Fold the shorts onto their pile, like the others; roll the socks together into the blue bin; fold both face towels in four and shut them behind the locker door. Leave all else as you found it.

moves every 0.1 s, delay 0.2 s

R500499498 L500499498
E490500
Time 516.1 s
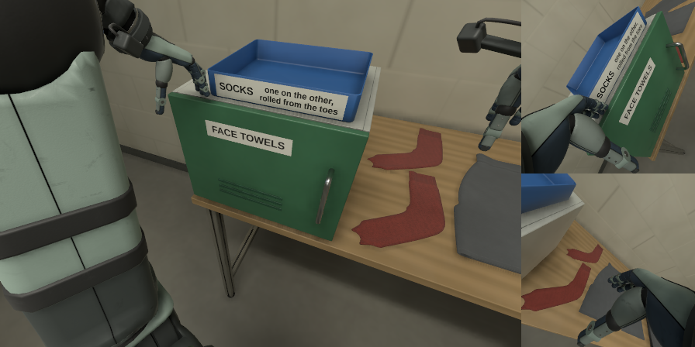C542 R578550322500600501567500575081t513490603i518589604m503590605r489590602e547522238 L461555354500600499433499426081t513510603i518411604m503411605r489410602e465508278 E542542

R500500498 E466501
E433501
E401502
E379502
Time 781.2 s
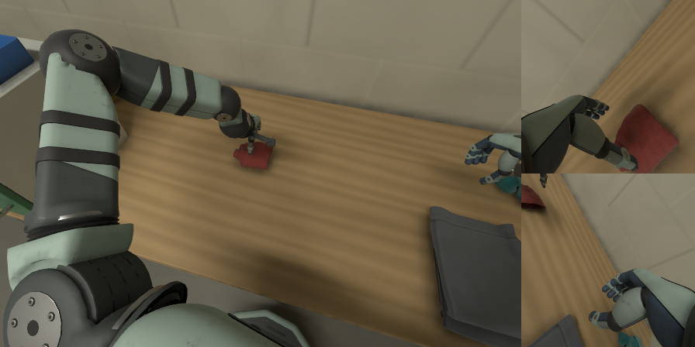C555 R605601319500600500500500600036t513515604i518563606m503563605r489564602e594524230 L491640375502600508478509403081t512509604i518413605m503411606r489411602e436549323 E526554

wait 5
Lt500502499i500498499m500499499
Lt500507497i500492496m500494497r500498499
Lt500514493i500486492m500488493r500492495
Lt499517489i500486490m500483489r500486491
Lt500515489i500486489m500485489r501485489
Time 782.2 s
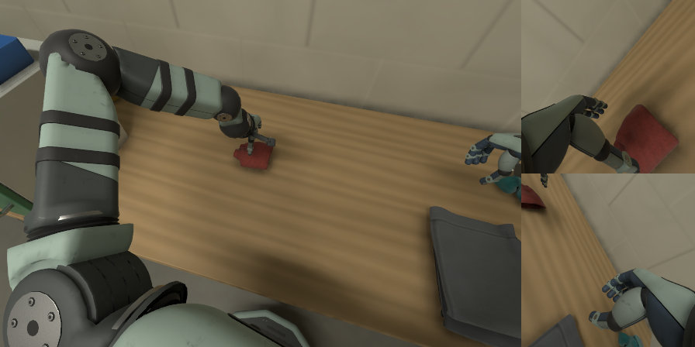C555 R605601319500600500500500600036t513515604i518563606m503563605r489564602e594524230 L491640375502600508478509403081t513514602i518407602m503408604r489409602e436549323 E526554

Lt500508492m500489491
Lt501504495r500492493
Lr500495496
Lt501500500i500501501m500501501r500498499
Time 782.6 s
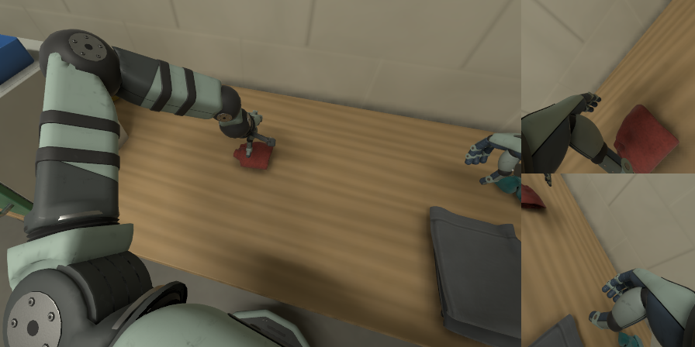C555 R605601319500600500500500600036t513515604i518563606m503563605r489564602e594524230 L491640375502600508478509403081t512530590i518391591m503391592r490393591e436549323 E526554

L500502500t500498501i500502501m500501500
L500505500499500500500t499500500i500501500
L500510501498500501500t499497503i500503502m500503503r500503502
L500513502497500501500t500495504i500503502m500502501r500505504
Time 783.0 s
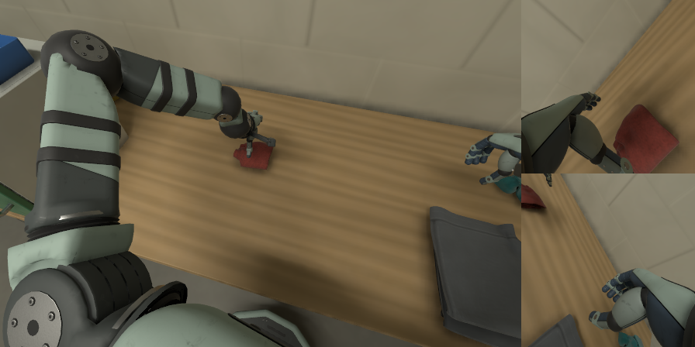C555 R605601319500600500500500600036t513515604i518563606m503563605r489564602e594524230 L491641375502600508478508403081t513530590i518392591m503390591r490390589e436550323 E526554

L500516501496500501500t500501500i500498499m500499500r500503502
L500516501496500501500t500499501i500500501m500502501r500502502
L500516500496500501500t500498502i500503503m500504504r500502502
L500515500
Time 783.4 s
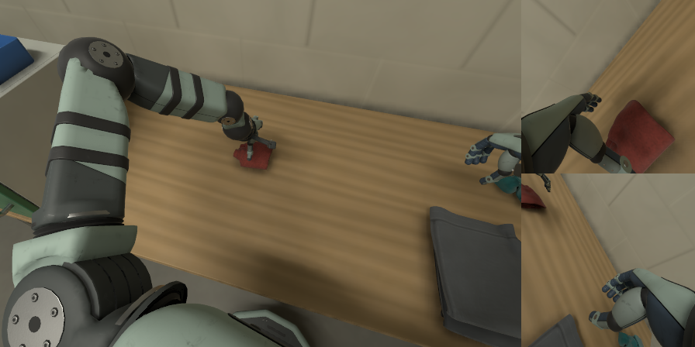C555 R605601319500600500500500600036t513515604i518563606m503563605r489564602e594524230 L491647376500600503478503403081t513528592i518392592m503391592r490394592e438552324 E526554

L500514500t500497502i500504503m500504503
L499514499t500497502i500504502m500501500
L499512499t500502498i500501500m500501500
L500510499t500499500i500500501m500500501
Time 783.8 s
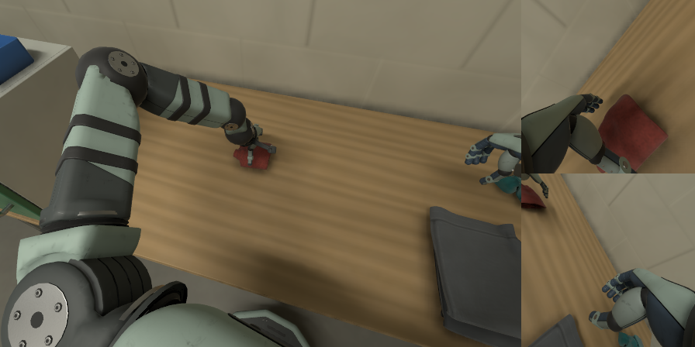C555 R605601319500600500500500600036t513515604i518563606m503563605r489564602e594524230 L491654376500600500478500402081t513525594i518397595m503396596r490396594e441556326 E526554

L500507499t500493504i500505503m500503502
L499505499t501481509i500512505m500506502
Lt500503498i500499499m501500500
L500500499t500506497m500498499
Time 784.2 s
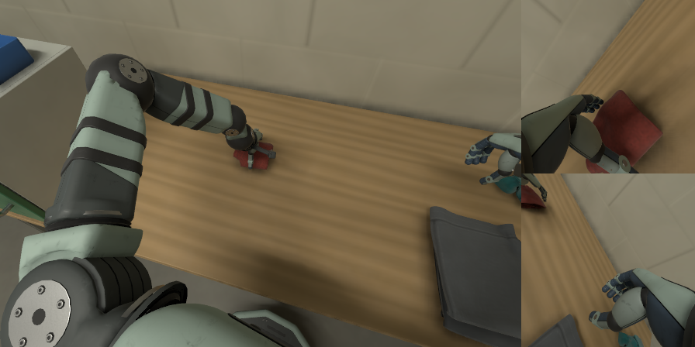C555 R605601319500600500500500600036t513515604i518563606m503563605r489564602e594524230 L491658376500600500478500402081t513522596i518400597m503398597r490396594e443559327 E526554

hold
hold
hold
hold
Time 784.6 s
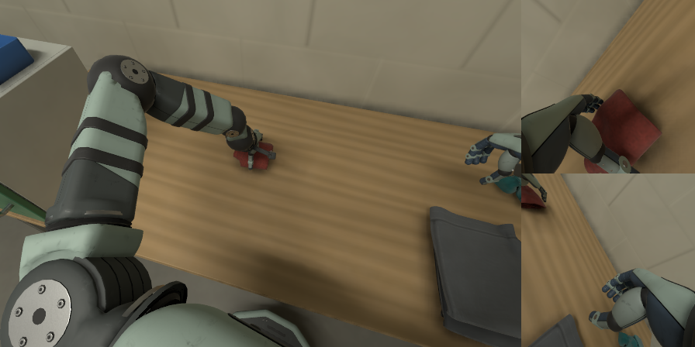C555 R605601319500600500500500600036t513515604i518563606m503563605r489564602e594524230 L491659376500600500478500402081t513524595i518398596m503397597r490396594e443560327 E526554

hold
L499501500
L499504500
L500507499
L500508499
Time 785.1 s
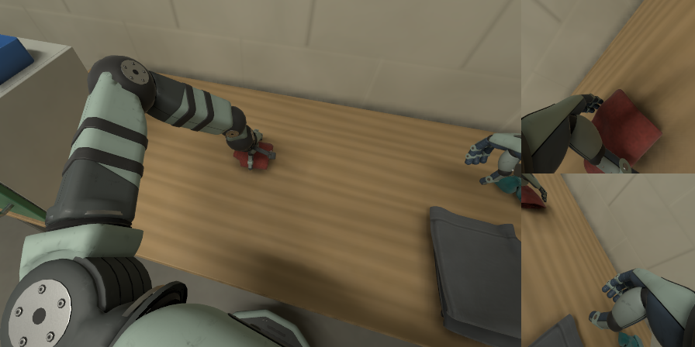C555 R605601319500600500500500600036t513515604i518563606m503563605r489564602e594524230 L491659376500600500478500402081t513524595i518397596m503397597r490396594e443560327 E526554

L499507499
L500505500
L500503499
hold
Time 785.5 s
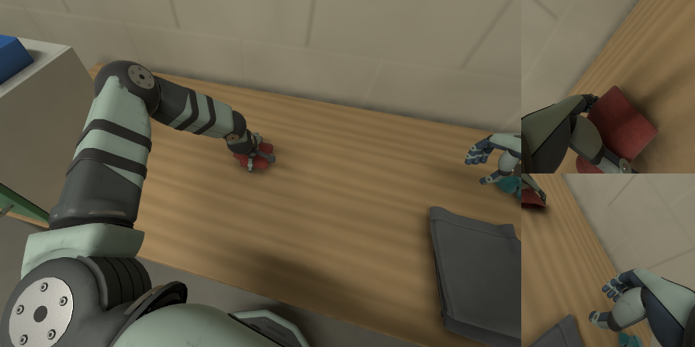C555 R605601319500600500500500600036t513515604i518563606m503563605r489564602e594524230 L491663376500600500478500402081t513525595i518397596m503397597r490396594e444562327 E526554

hold
Lt500498501i500502501m500501501r500503502
Lt500497501m500500501r500505503
Lt500487506i500507503m500504501r500506503
Lt500498501i500501501m500502501r500501500
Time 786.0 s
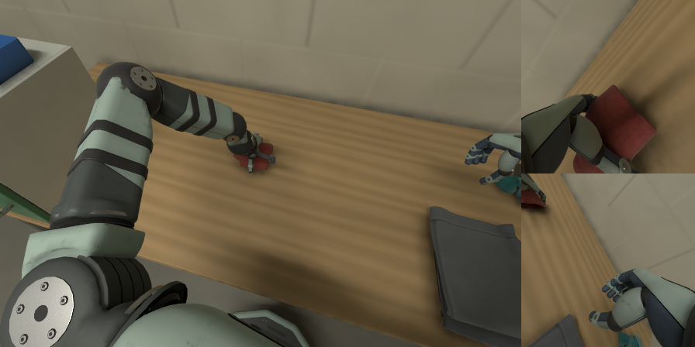C555 R605601319500600500500500600036t513515604i518563606m503563605r489564602e594524230 L491663376500600500478500402081t513524596i518398596m503397597r490397595e444563327 E526554

Lt500491504i500505502m500504501r500502501
Lt501480506i500511504m500507502r500502502
Lt502467507i499518506m500511503
L500498499t502470504i499516505r500503502e498503500
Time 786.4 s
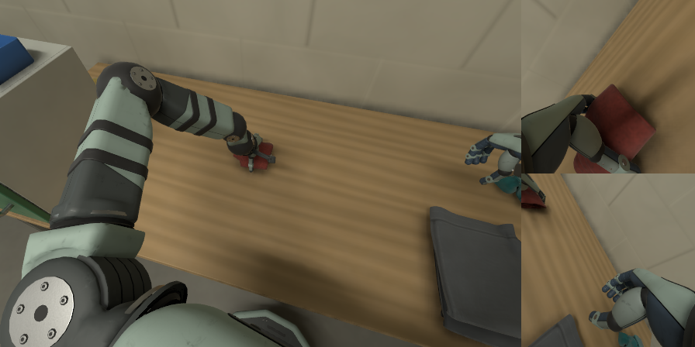C555 R605601319500600500500500600036t513515604i518563606m503563605r489564602e594524230 L491663376500600500478500402081t513516599i518403598m503401598r490401597e444563327 E526554

L500497499t501477501i500512503m500507503r500503502
L499497500t499487500i500511504m500509505r500506503
L499497500t499497500i500506503m500507504r499507503
L499498499t499508501i500499502m500503503r499504502
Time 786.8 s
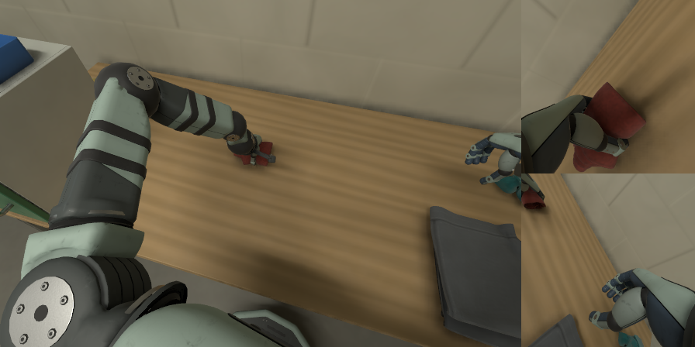C555 R605601319500600500500500600036t513515604i518563606m503563605r489564602e594524230 L491662376500600500478500402054t515483605i517421604m503411602r490405599e443563327 E526554

L500498499t499522499i501490498m500495500r500501500
L500498499t499529497i501486497m500492499r500498499
Lt500524496i501488497m500493499
Lt500508499i500499500m500503500r500505501
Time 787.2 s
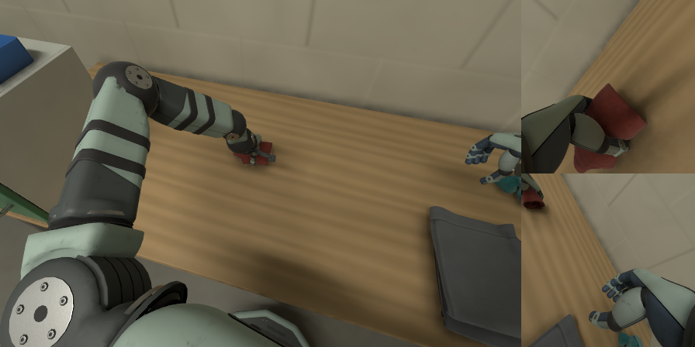C555 R605601319500600500500500600036t513515604i518563606m503563605r489564602e594524230 L491662376500600500478500402065t513494606i517418606m503414605r489410602e443563327 E526554

L499499499t500502500i500501501m500502501r500503501
Lt500497501i500501501m500501501r500499500
Li500502501m500501501r500500501
L500498499t500488502i500508502m500504500r500504500
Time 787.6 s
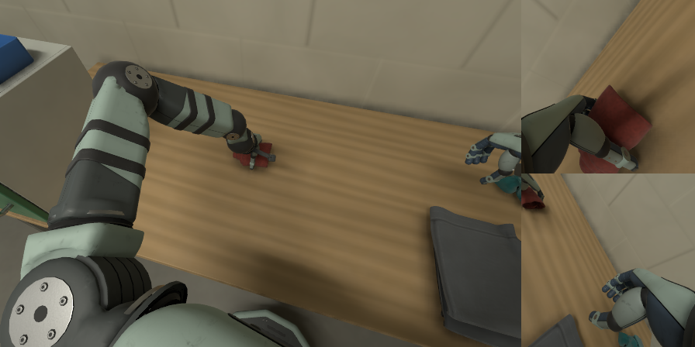C555 R605601319500600500500500600036t513515604i518563606m503563605r489564602e594524230 L491662376500600500478500402081t513509604i518412605m503412605r489412602e443562327 E526554

Lt501474503i499516503m500509500r500509500
Lt501460499i499523502m500512500r500508500
Lt502464496i499521500m500512500r500506500
Lt502475494i500515499r500504500
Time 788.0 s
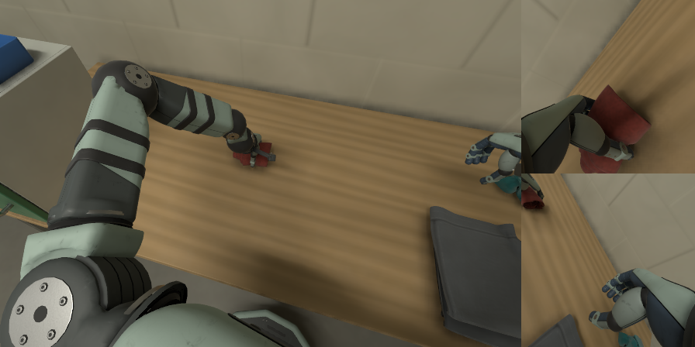C555 R605601319500600500500500600036t513515604i518563606m503563605r489564602e594524230 L491661376500600500478500402050t513486607i517427608m503420606r490418602e443562327 E526554

Lt502478488i500522493m500522497r500506500
Lt501484491i500522493m500520497r500507500
Lt500496497i500511497m500513499r500504500
Lt499517503i500492501m500493501r500499500
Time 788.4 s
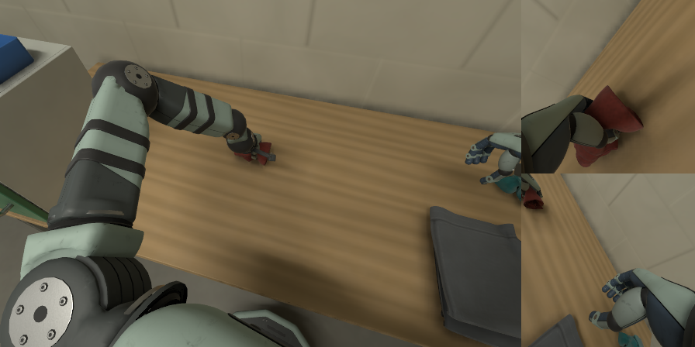C555 R605601319500600500500500600036t513515604i518563606m503563605r489564602e594524230 L491661376500600500478500402014t514465602i517441606m503436605r490423602e443562327 E526554

Lt499529503i501481501m500483501r500497500
Lt499530502i501479500m500482500r500497500
Lt500524500i500483499
Lt500509499i500494499m500496500
